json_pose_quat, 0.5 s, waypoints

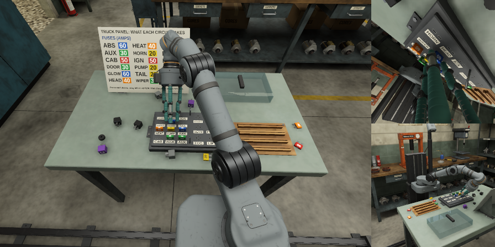R 464 245 67, -68 0 -74, 74 -1 -68, 39. Base. Head 2 54. Camera 13 171 646, 59 2 -81, 3 -100 0
{"arm": {"position": [0.464, 0.245, 0.067], "rotation": [0.254, -0.664, -0.655, 0.258], "gripper": 0.039}, "base": [0.000, 0.000, 0.000], "head": [0.030, 0.937]}

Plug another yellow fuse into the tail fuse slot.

{"arm": {"position": [0.443, 0.211, 0.100], "rotation": [0.178, -0.783, -0.535, 0.262], "gripper": 0.046}, "head": [0.028, 0.936]}
